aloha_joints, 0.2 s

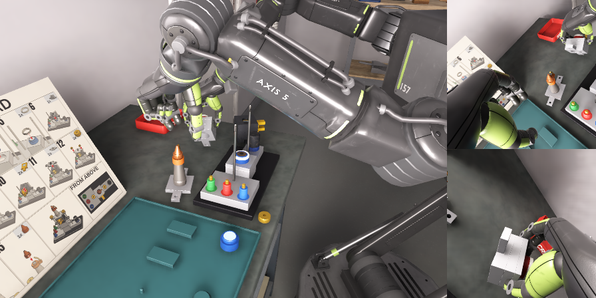R joints 109 33 -120 99 -117 73 -94, 560 -200 88, -5 -17 -98, 96 -28 0, 48, tips 17 13 124, 25 82 125, 5 70 123, -10 43 56, -22 42 51. L joints 88 18 -48 48 85 -90 -23, 621 110 243, -15 -11 -98, -57 82 0, 44, tips 15 -17 124, 24 -76 125, 6 -76 126, -10 -41 66, -21 -39 59. Torso joints 324. Base. Camera 632 605 507, -13 -84 -53, -99 15 1
[1.537, 0.319, -0.837, 0.845, 1.491, -1.568, -0.409, 0.46, 0.015, -0.017, 0.124, 0.024, -0.076, 0.125, 0.006, -0.076, 0.126, -0.010, -0.041, 0.066, -0.021, -0.039, 0.059, 1.904, 0.576, -2.089, 1.725, -2.036, 1.281, -1.646, 0.50, 0.017, 0.013, 0.124, 0.025, 0.082, 0.125, 0.005, 0.070, 0.123, -0.010, 0.043, 0.056, -0.022, 0.042, 0.051, 0.324, 0.000, 0.000, 0.000]

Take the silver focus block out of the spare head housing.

[1.542, 0.311, -0.839, 0.827, 1.489, -1.568, -0.417, 0.46, 0.015, -0.016, 0.125, 0.024, -0.076, 0.125, 0.006, -0.076, 0.126, -0.010, -0.041, 0.066, -0.021, -0.039, 0.059, 1.831, 0.567, -2.117, 1.703, -2.110, 1.219, -1.612, 0.33, 0.021, 0.063, 0.106, 0.022, 0.053, 0.119, 0.005, 0.054, 0.117, -0.010, 0.042, 0.056, -0.022, 0.042, 0.051, 0.324, 0.000, 0.000, 0.000]
